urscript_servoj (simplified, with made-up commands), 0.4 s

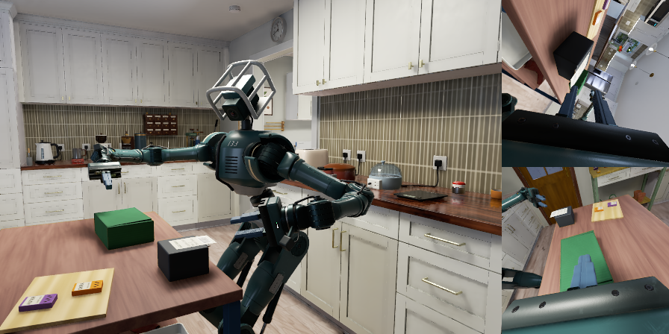R joints 83 42 -79 78 -42 62 -66, 548 -80 167, 0 89 -46, 100 -1 -1, 0. L joints 127 128 -119 101 -37 70 22, 323 471 119, 68 -70 -23, 31 -1 95, 30. Torso joints 311. Base. Camera 717 1204 364, -50 -86 -11, -86 51 0
right: servoj([1.4473, 0.7318, -1.3710, 1.3663, -0.7307, 1.0800, -1.1450])
right: rq_move(255)
left: servoj([2.2090, 2.2400, -2.0841, 1.7576, -0.6445, 1.2249, 0.3857])
left: rq_move(186)
set_torso([0.311])
set_base([0.000, 0.000, 0.0000])

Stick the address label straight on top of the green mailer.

right: rq_move(254)
left: servoj([2.3503, 2.3243, -2.2892, 1.7813, -0.6527, 1.1509, 0.1838])
